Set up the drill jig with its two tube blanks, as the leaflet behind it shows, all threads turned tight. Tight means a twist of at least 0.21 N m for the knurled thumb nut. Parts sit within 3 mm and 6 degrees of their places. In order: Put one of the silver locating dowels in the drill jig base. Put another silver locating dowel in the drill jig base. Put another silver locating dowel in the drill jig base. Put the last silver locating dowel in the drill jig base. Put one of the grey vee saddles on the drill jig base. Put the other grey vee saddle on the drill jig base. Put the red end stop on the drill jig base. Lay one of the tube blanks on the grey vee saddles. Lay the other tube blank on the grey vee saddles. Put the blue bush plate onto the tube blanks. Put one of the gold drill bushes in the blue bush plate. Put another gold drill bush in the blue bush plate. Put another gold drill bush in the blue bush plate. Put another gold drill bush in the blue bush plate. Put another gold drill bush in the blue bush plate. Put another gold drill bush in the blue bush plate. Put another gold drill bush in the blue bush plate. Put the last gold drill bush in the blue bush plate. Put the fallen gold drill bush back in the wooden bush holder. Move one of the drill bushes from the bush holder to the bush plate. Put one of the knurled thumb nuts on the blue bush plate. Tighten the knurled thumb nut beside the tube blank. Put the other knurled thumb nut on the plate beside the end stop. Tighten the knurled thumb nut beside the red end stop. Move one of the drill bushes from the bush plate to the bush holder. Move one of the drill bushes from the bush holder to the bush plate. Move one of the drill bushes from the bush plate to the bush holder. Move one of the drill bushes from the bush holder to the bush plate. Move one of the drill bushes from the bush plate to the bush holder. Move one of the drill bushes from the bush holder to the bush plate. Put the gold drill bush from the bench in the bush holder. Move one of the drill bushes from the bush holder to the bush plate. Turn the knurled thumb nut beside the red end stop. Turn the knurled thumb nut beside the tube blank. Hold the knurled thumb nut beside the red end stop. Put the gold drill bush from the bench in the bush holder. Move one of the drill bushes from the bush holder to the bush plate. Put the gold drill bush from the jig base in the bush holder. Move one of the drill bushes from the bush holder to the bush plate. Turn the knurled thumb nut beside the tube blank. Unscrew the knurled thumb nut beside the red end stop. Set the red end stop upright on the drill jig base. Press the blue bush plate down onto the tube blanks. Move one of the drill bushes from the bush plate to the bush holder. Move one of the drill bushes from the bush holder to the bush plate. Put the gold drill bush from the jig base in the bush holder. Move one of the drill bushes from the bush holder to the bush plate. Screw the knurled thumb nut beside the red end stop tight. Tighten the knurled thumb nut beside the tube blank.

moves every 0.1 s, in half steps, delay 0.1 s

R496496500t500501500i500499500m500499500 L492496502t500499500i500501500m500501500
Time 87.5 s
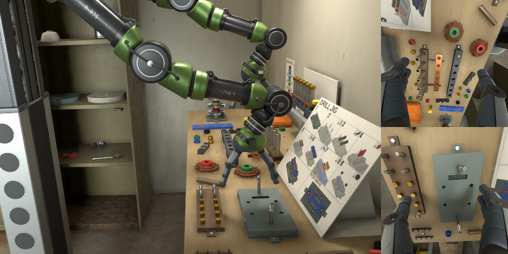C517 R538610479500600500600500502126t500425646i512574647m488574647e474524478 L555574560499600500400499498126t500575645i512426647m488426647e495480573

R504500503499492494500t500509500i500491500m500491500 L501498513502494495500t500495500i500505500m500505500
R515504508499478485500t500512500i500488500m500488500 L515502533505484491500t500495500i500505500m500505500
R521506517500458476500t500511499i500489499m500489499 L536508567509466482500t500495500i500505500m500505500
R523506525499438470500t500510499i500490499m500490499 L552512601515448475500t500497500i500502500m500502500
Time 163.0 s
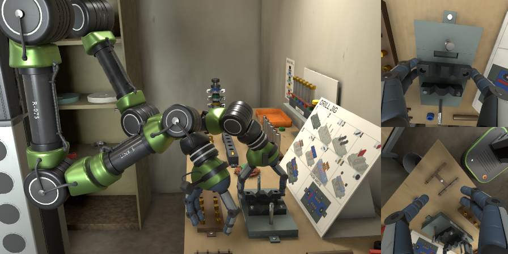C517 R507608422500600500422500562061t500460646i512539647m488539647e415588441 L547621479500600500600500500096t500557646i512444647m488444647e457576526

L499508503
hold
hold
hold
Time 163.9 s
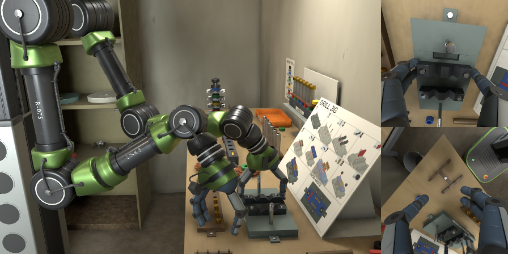C517 R513609422500600500420500561061t500460646i512539647m488539647e420588440 L547624479500600500600500500099t500559645i512443647m488443647e457576526

R639506490499484498500 L496454506500498500500t500504500i500496500m500496500
R641506489499484498500 L488438530500492500500t500509500i500491500m500491500
R641506489499484498500 L479432559500484500500t500508500i500492500m500492500
R641506489499484498500 L467442595500476500500i500494500m500494500
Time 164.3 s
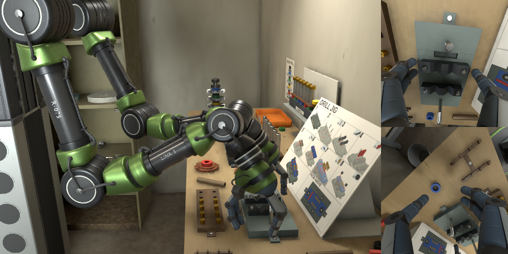C517 R534610420500600500416500554062t500460646i512539647m488539647e439586438 L547619480500600500600500501110t500564645i512437647m488437647e457576526

R642506491499484498500 L461454618500472500500
R642506491499484498500 L456468636500470500500
R642506491501484497500 L454476641500468500500
R642506491501484497500 L453482644501468502500
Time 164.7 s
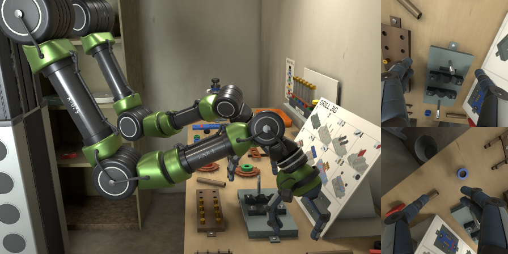C517 R556612418499600500412499547062t500460646i512539647m488539647e458581436 L542611495501600499599499514121t500570645i512431647m488431647e451580533

R641506489501484497500 L453486644501468502500
R636506489499484498500 L451490645501470502500
R630506490499484498500 L451492645501470502500
R615506490499486498500 L451494645502470499500
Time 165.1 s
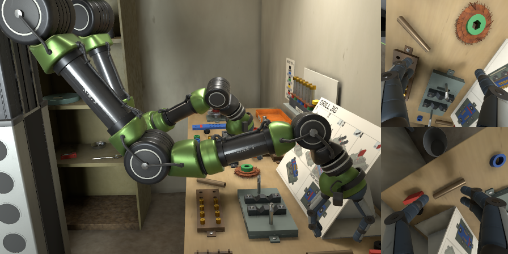C517 R578613416499600500408499539062t500460646i512539647m488539647e477570433 L535609517500600499595500530121t500570645i512431647m488431647e443584541

R599504493499488498500 L451494645502468499500
R576502493 L451496645502468499500
R556500496501494497500 L453498644501468502500
R532500498 L454500641501470502500
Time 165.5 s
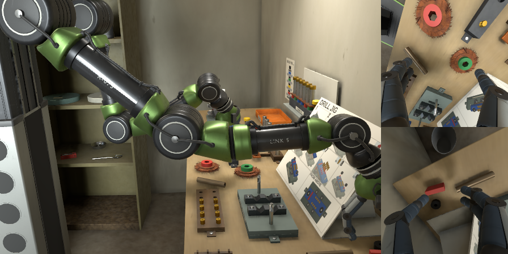C517 R595614414499600500405499533062t500460646i512539647m488539647e492555431 L529608540501600499589500546121t500570645i512431647m488431647e434587547

L456500636501470502500
L460500621502474499500
R498498501499500498500 L465500605502478499500
L472500582502482499500
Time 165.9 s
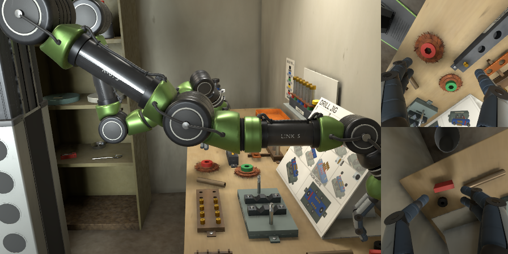C517 R599615414500600501405500531062t500460646i512539647m488539647e497549430 L522608561500600499581500559121t500570645i512431647m488431647e429588550

L478500561
L487500537501492502500
hold
hold
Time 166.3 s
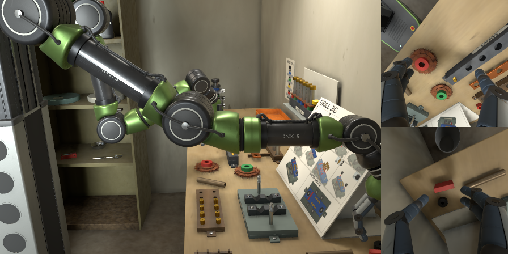C517 R599615414500600500405500531062t500460646i512539647m488539647e496550430 L519608572500600499576500565121t500570645i512431647m488431647e427588551

hold
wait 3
R496496502
R496494502 L497500499
hold
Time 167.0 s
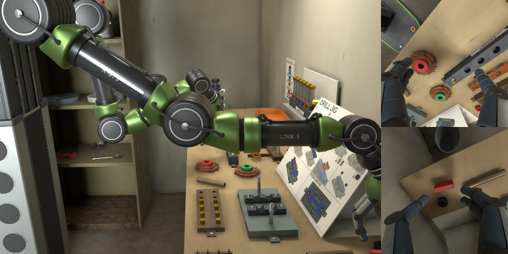C517 R599615414500600500405500531062t500460646i512539647m488539647e496550430 L518608573500600500575501566121t500570645i512431647m488431647e427588551

R496496502
L497498499
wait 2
R498514501
R498530501
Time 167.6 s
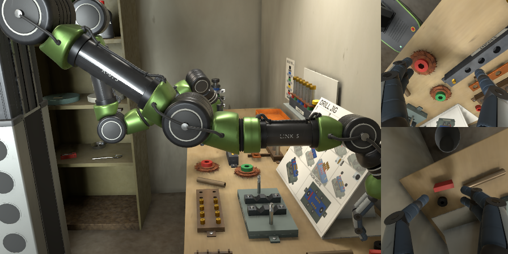C517 R599614414500600500405500531062t500460646i512539647m488539647e496550431 L518608572500600500575501566121t500570645i512431647m488431647e427588551

R498544501500502500500
R498548501
R498544501
R498536501
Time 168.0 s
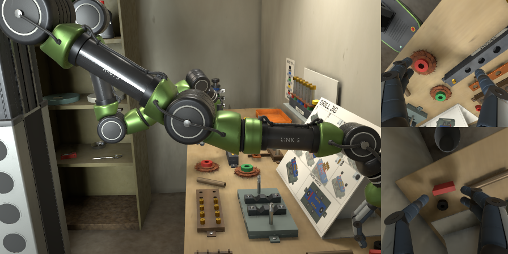C517 R599620414500600500405500532062t500460646i512539647m488539647e498548430 L518608572500600500575501566121t500570645i512431647m488431647e427588551

R496522502
hold
hold
hold
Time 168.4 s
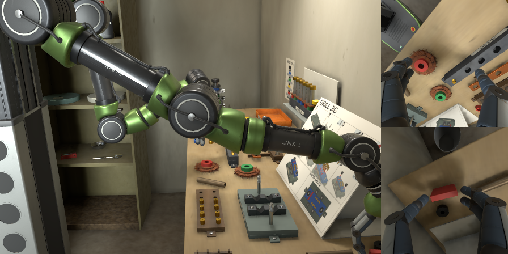C517 R599625414500600500405500532062t500460646i512539647m488539647e500545430 L518608572500600500575501566121t500570645i512431647m488431647e427588551

hold
Rt500508500i500485500
hold
hold
Ri500492499
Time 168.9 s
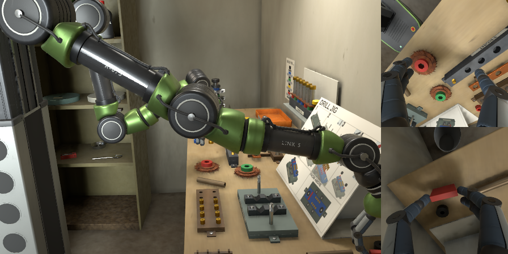C517 R599625414500600500405500532052t500466646i512530647m488539647e500545430 L518608572500600500575501566121t500570645i512431647m488431647e427588551

Rt500504499i500489498
Rt500506499i500486497
Rt500508498i500484495
Rt500510498i500482495
Rt500512497i500481494
Rt500514497
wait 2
R495472503 Lt500491500i500507500m500508500
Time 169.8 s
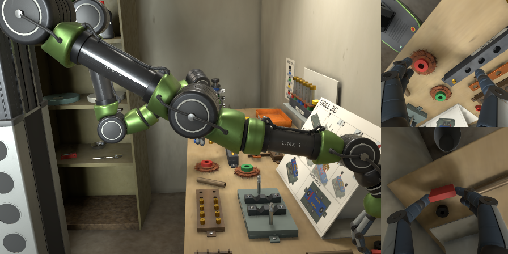C517 R599625414500600500405500532049t500466645i512526647m488539647e500545430 L518608572500600500575501566121t500570645i512431647m488431647e427588551

R488450508497498499500 Lt500487500i500511500m500511500
R469430523495498498500 Lt500488500i500510499m500511499
R444426542493496499500 Lt500488500i500510499m500510499
R421428562491496500500 Lt500488500i500511500m500511500
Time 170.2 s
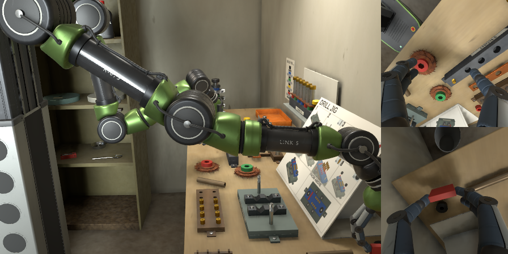C517 R598620415501600499405501532049t500466645i512526647m488539647e496551431 L519608572500600500575501566099t500558645i512441647m488442647e427588551

R404436578489494501500 Lt500488500i500512500m500513500
R397446591488494499500 Lt500488500i500512500m500513500
R394456599488494499500 Lt500488500i500512500m500512500
R395466605488496499500 Lt500488500i500512500m500512500
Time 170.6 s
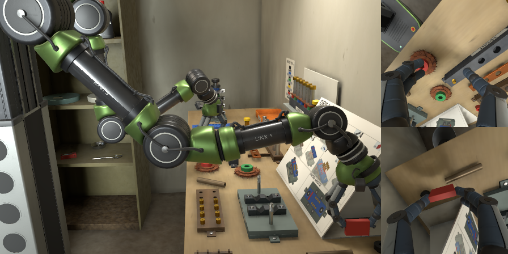C517 R586610426501600494404503529049t500466645i512526647m488539647e482565438 L518608572500600500575501566071t500544646i512455647m488456646e427588551

R395472609489496501500 Lt500488500i500512500m500512500
R399478614489496501500 Lt500488500i500512500m500512500
R402482617489494501500 Lt500495500i500512500m500511500
R407488621488494499500 Lt500495500i500505500m500505500
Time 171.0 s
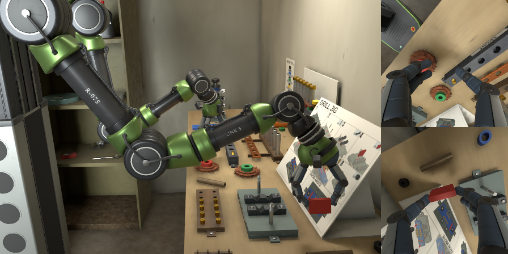C517 R570606442502599488404505526049t500466645i512526647m488539647e469575445 L518608573500600500575501566042t500529646i512469647m488470647e427588551

R410494624488494499500 Li500505500m500504500
R417502628490494498500 Lt500495498i500502499m500502499
R425508631490494498500 Lt500499500i500501500m500501500
R433518631490494498500 Li500501500m500501500
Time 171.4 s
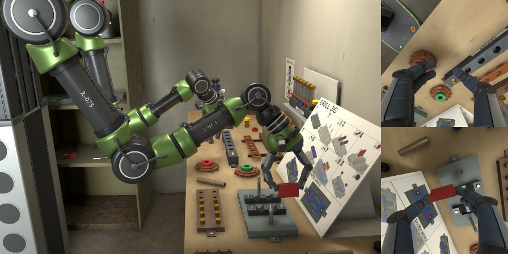C517 R557604461504598482403508523049t500466645i512526647m488539647e459579451 L518608573500600500575501566030t500524645i512476647m488477646e427588551

R443526628490494498500
R456540614490496498500
R469550594493496499500
R482552566493498499500
